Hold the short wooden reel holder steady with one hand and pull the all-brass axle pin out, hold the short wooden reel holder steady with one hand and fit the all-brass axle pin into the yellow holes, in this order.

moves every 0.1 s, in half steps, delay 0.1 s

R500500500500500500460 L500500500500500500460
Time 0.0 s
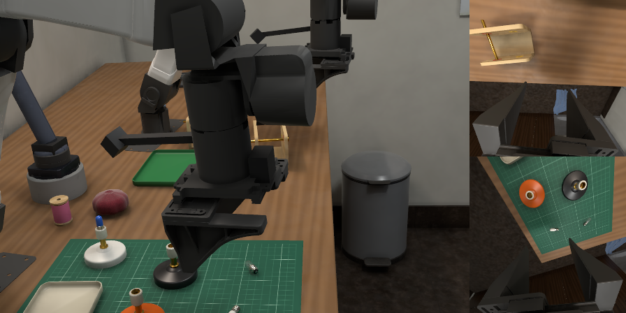C523 R485587386499600502531499595075 L529588526499600499530502595075

R501500508502496499460 L499500498498500501460
R503498520501490497462 L500500496496498501460
R507498540504480494500 L501500491490496502475
R513498561505468492500 L501498485486496503500
R518496585508456488500 L500500478480494503500
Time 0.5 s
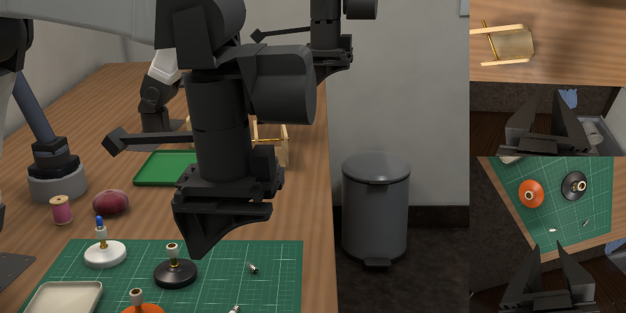C523 R485587388499600502528498596032 L529588526499600498530502596025

R521492601511448483500 L503500475474492506500
R526486608513444478500 L505500473472490504500
R527484610514444475500 L506500470470488505500
R526484608515442477500 L507500467470488505500
R524486608515442477500 L506502466468488506500
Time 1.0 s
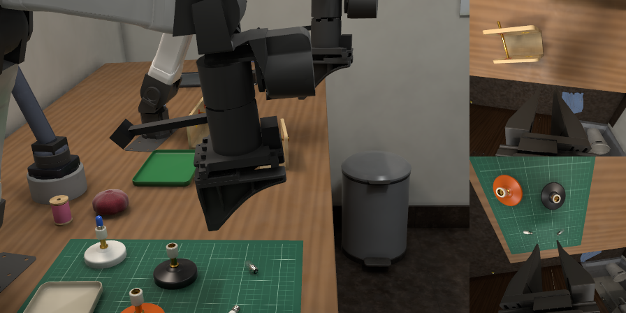C523 R488587405503600507500493600032 L529588523496599487526514595025

R521490612516442479500 L506502466468488506500
R519490612517442476500 L504504466468488506500
R522488614517440476500 L504506466468488506500
R524486613517440476500 L501506468469490508500
R526484612517440476500 L501506468469490508500
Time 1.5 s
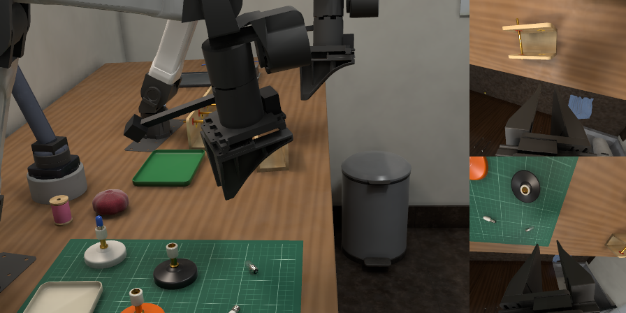C523 R492587423508598516468487594032 L529588518495596472521529593025

R528484612517440476500 L500504466468490506500
R530486613517440476500 L501504468468488506500
R535488615519440476500 L501504468468488506500
R538494616517440476500 L502500467468488506500
R538504616516440479500 L504496466467488504500
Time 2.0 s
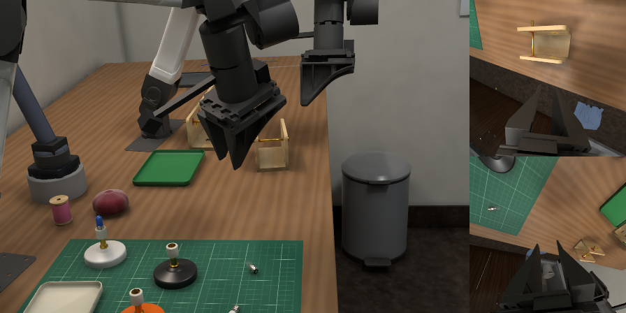C523 R493585441511596526439486578032 L529589514492591458516542589025

R538510616516440481500 L504496466467488504500
R539512618516440481500 L502496467467488504500
R539512620516438481500 L501496468467488504500
R537512621516438481500 L501496470467488502500
R536516621516438481500 L501494470465488503500
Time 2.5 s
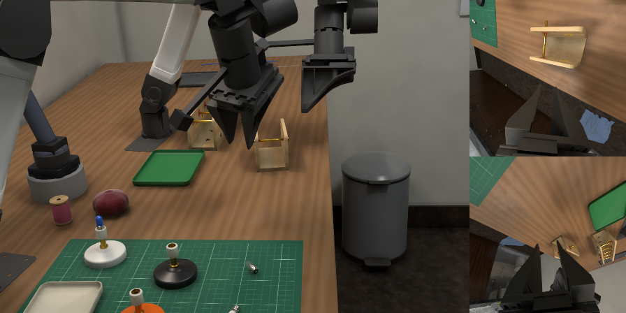C523 R498586460510593535417488554032 L528591510491583445509555583025

R529520622516438481500 L501492470466488500500
R525526617517438483500 L502488471465488498500
R520530614517438483500 L502482471464488496500
R518532609516440485500 L503476473464488496500
R516532599515444488500 L504470477466488496500
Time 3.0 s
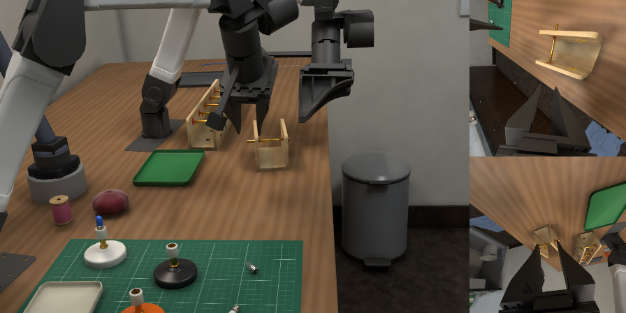C523 R502589478505590544403493524032 L527593506491574433502567574025

R512530587514452491500 L507468478470488494500
R506526571512460493500 L506466483474490493500
R498522550 L505468485478492493500
R494516534506480500500
L506474493
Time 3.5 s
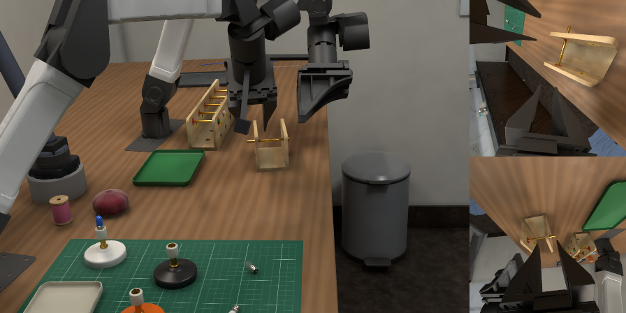C523 R504592490500587549400498502032 L526592504494566425499575566025

hold
R494510513
R495518508497496503500 L497492493493498498500
R496532501489502506500 L489510483494500500500
R498546501484506508500 L483530472493502503500
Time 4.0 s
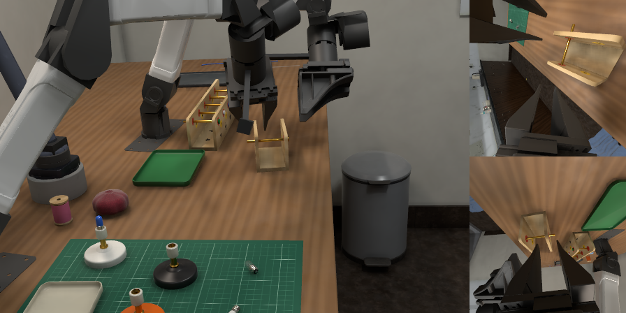C523 R504592491499587550400499500032 L527591503495564423499577564025

R498562505483506511500 L476550466493504505500
R495574508483506511500 L478548464492504501500
R492582512 L482536464492504495500
R490576514 L486524473491502493500
R495560515 L491514482495500491500
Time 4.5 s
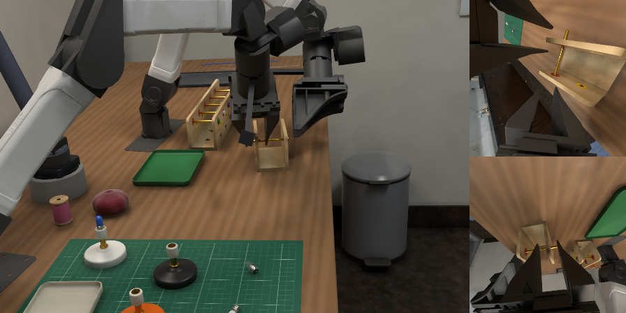C523 R504601492496589545400495502032 L523598499493563423500577563025

R499550513 L495502487
hold
L500488489495500491500
R498536505493502503468
R495536504
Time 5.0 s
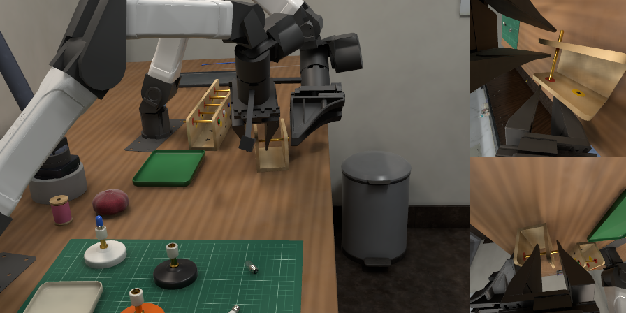C523 R504603493497589545400496502032 L522601498494563423501578563025

R494536502493502505500 L497486493496500495500
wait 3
R496532495 L492490497500500496500
R498532488491502505500 L489494498502500495500
R497542480489502506500 L480496499503502497500
R495554476486502508500 L475496497504502499500
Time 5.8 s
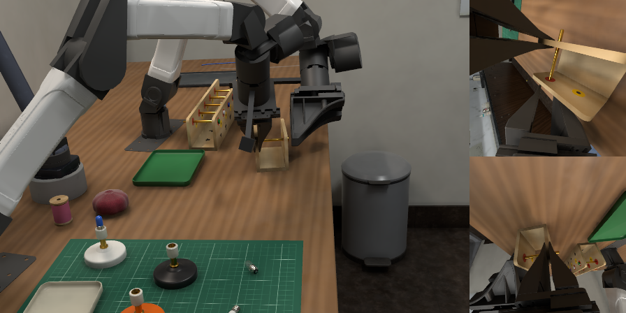C523 R504604493497590544400496502005 L522601498495563422501578563025

R493556475 L473496497504502500500
L473496497503502503500
L476496498504502505500
hold
L476498498504502505476
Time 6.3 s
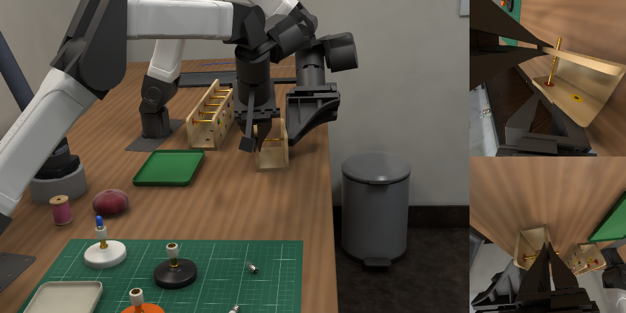C523 R505604493498590544400496503005 L520601498494563423502577563025

hold
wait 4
R469558480486500518500 L505502502502500499500
R450560481484498525500 L530504506502500493500
R447560479482498526500 L543500505498500494500
R449560479 L554496501495500493500
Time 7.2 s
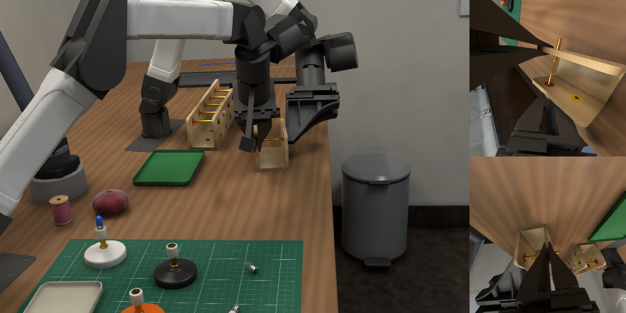C523 R504604493497590544400496502005 L520601498495563423502577563008

R450560476482500526500 L561496498
L573494500493500492500
L585494500493498492500
R451560478 L587494499493498492500
R457560478483498524500 L570498497496500500500
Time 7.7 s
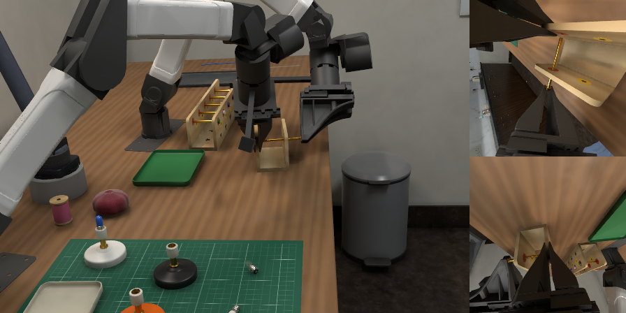C523 R504604493497590544400495503005 L529601498495563422502578563008

R464558477484498521500 L550500496496502506500
R465558477 L544504496
L542504497
R465558477 L536502499
R465558477484500519500 L529502502496502506500
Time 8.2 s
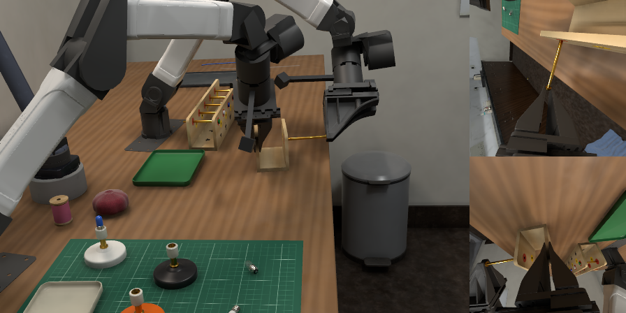C523 R504604493497590544400496503005 L539601498495563422503578563009

R472558477485500516500 L509510512495502510500
R477558474484500515500 L492520524497502514500
R480556476 L485524540
L484524553496500512500
L486522554
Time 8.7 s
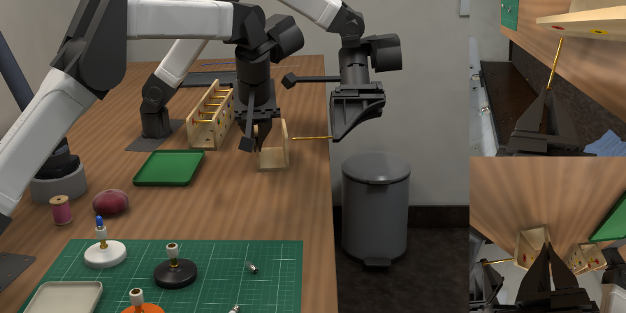C523 R505604493498590544400496503005 L541603500494563423501578563009

L487520550
L485520538
L482520526
hold
hold
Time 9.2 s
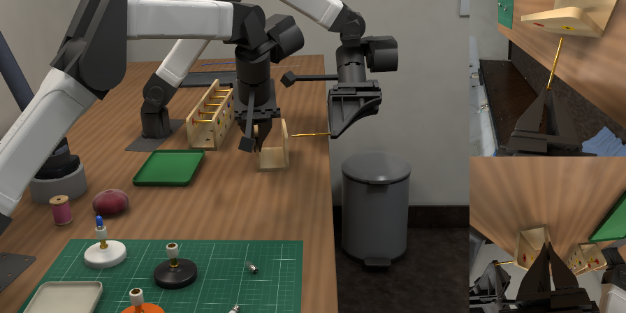C523 R505604493498590544400496503005 L542604508494563423501577563009

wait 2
R481556477486500514500 L484512498502504506500
R483556477485500512500 L479514495508506505500
R484556476 L476514494511508506500
L475514497514506508500
R487556477 L472514500512506510500
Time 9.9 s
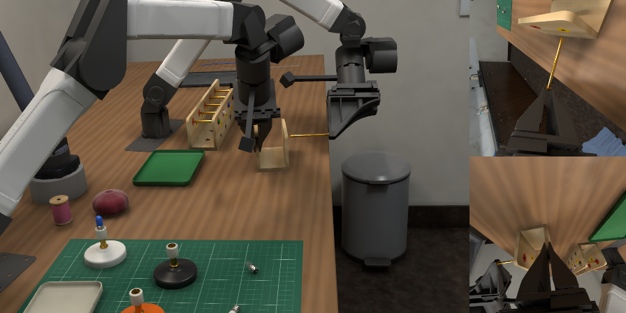C523 R505604493498590544400496503005 L540605508492564424502577564009

R487556477 L472512500511506511500
R491556478486500509500 L469510503508504514500
R493556477486500508500 L469508503508504514500
L471508502
hold
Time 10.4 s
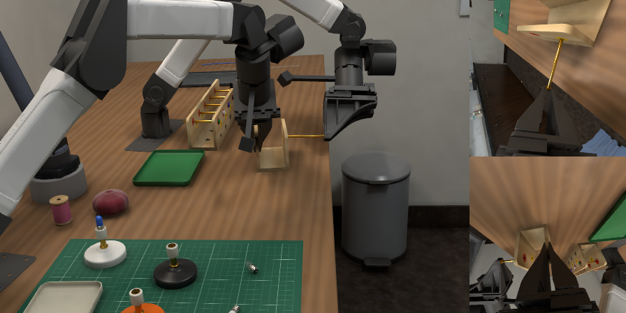C523 R505604492498590544400496504005 L538605508489566426500575567009

hold
R488556479486500509500 L484500502505502502500
R484556480485500512500 L490492502505498496500
L485490506504496494500
L481488507503494490500
L476484509502492489500
L474484510502492489500
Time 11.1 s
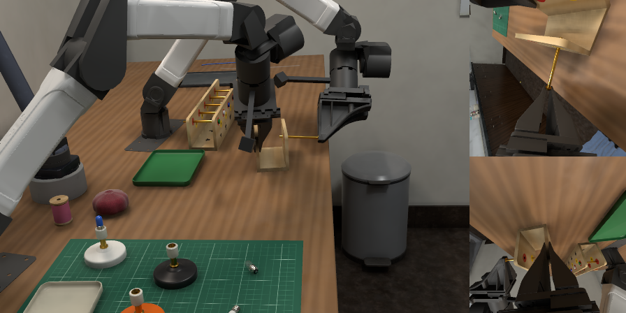C523 R505604493498590544400496503005 L535606509489566426499574567009

R485556478 L469486510502490489500
L471488507502490489500
L474490506502490489500
L483492506
L493492505
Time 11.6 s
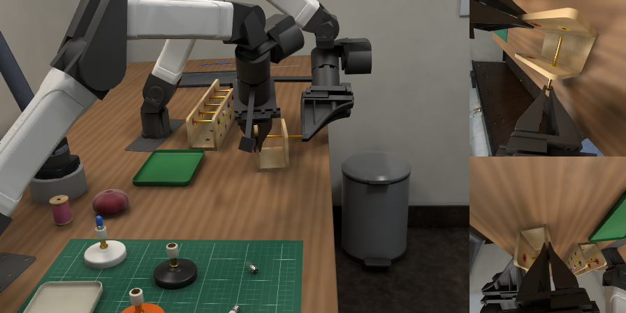C523 R505604493498590544400496503005 L528605510493567426498574567009

hold
hold
L502494506503496492500
L500492506
L500492506503496490500
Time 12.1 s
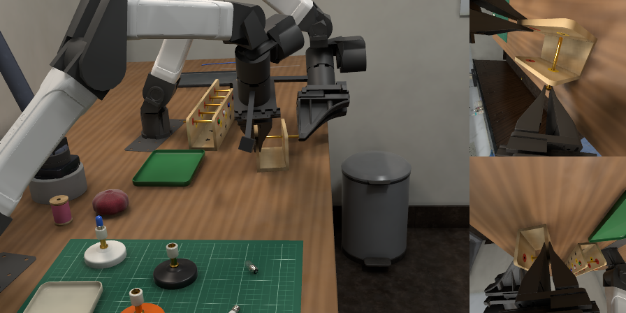C523 R505604493498590544400496503005 L527605510496567426499574567009

L500492506503496490500
L501492504
L499492503
R487556477486500509500 L494494500504498494500
R491554478 L487494499503498497500
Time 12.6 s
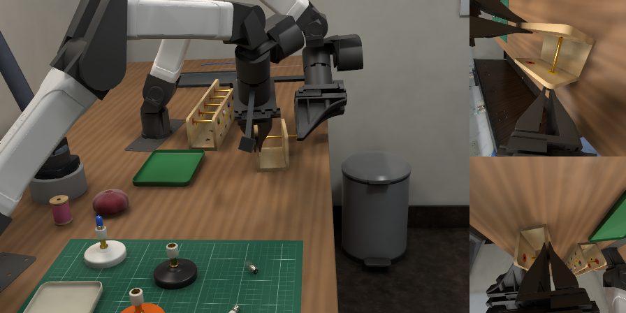C523 R505604493498590544400496503005 L526605510497567426500574567009

R493554477486500508500 L482496498504500499500
R498554477 L476496498503500501500
R502554478487500505500 L465498498504502505500
R506552476488500502500 L457498499503502507500
R506552476 L451498500
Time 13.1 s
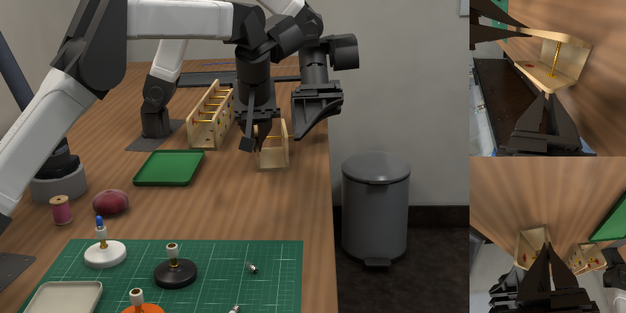C523 R505604492498590544400496503005 L524604509498567426501574567009

R509552477 L449500500
R515552477487502501500 L446500499504502511500
R520550475489502498500 L444502498504502516500
R520550475
hold
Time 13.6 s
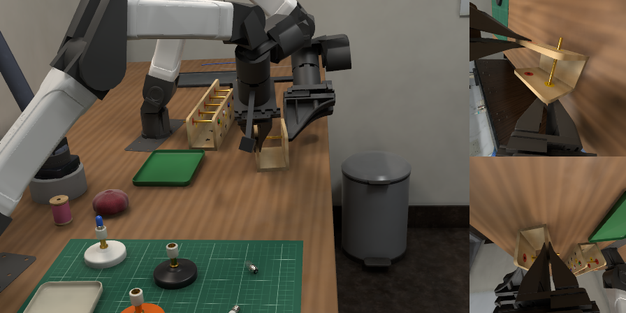C523 R505604492498590544400496503005 L520605509497567426500574567009

hold
R514536482491502499500 L478502500503502507521
R508522488496502500529 L496500500501500502500
R503512492497502499500 L500500500
R499504498500500500500 L500500500500500500500
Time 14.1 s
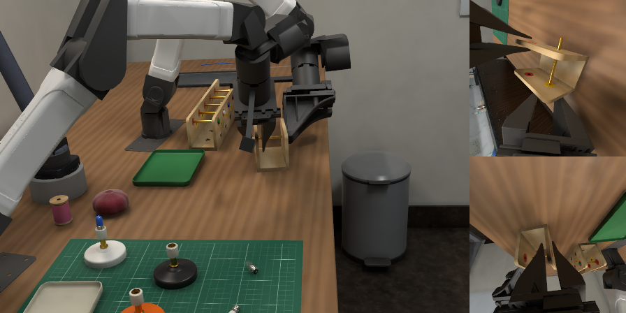C523 R505604492498590544400497503028 L520605509498567426500574567030

R499502498 L500500500
R501494497 L500500500
R506470493502500495500 L508502503503500501500
R511442489505498492500 L517504506
R508426488507496491500 L528498506
R504416483509496495500 L539486507498502501500
R506422481506496498500 L540462510496502500500
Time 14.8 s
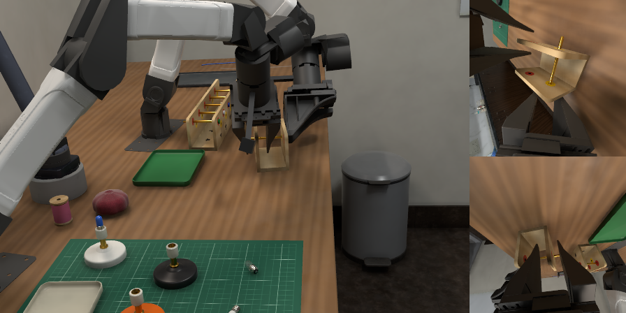C523 R505604492497590544400496503034 L521604510498567426500574567030

R507430478504498500500 L535438519494502500500
R520422490510498492500 L526428529
R533416502515498484500 L517430532494500507500
R528402500519496478500 L506440532
R522384496520496475500 L499450530
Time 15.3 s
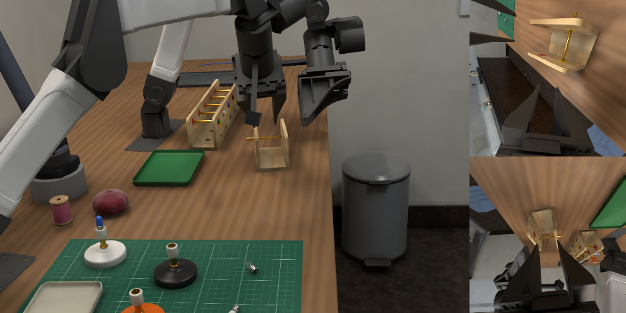C523 R508591491502588547400501503034 L529595513501566425503575566030

R509398490516496479500 L494460524
R507398491516498479500 L496470519
R506404493
hold
hold
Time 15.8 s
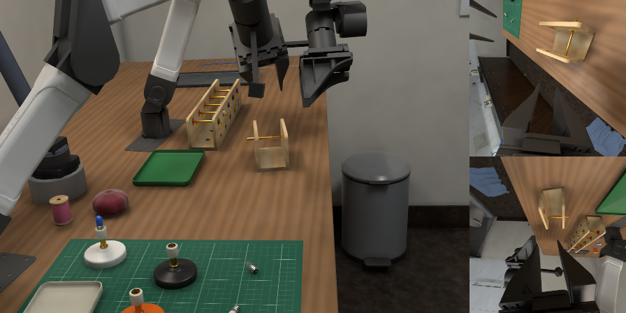C523 R511579490510585552401510503034 L530588517500566425501575566030

hold
hold
hold
hold
hold
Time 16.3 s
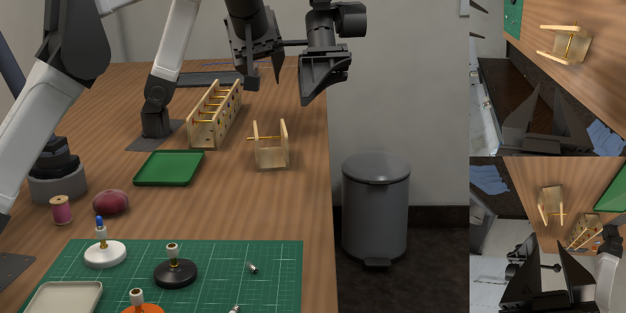C523 R511574490513583555401513503034 L529588517498566425500575566030

hold
hold
hold
hold
hold
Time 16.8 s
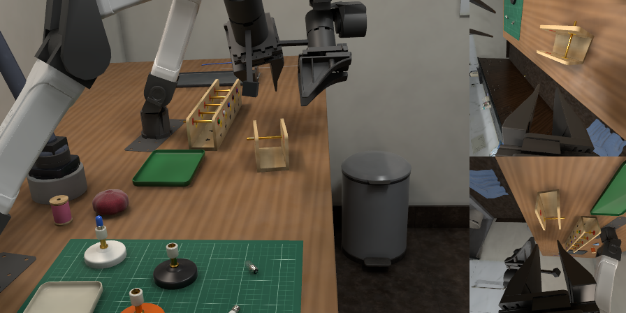C523 R511575490512583554401513503034 L529588518498566425500575566030

hold
hold
hold
hold
hold
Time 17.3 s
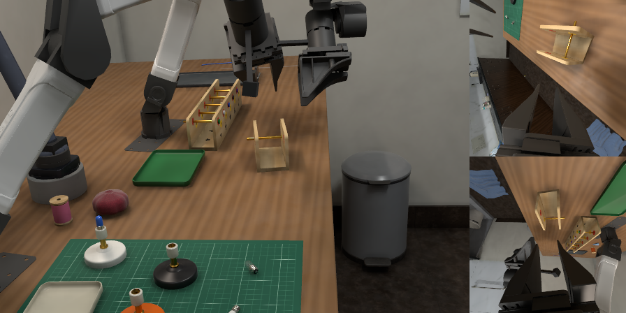C523 R511575490512583554401513503034 L529588518498566425500575566030

done
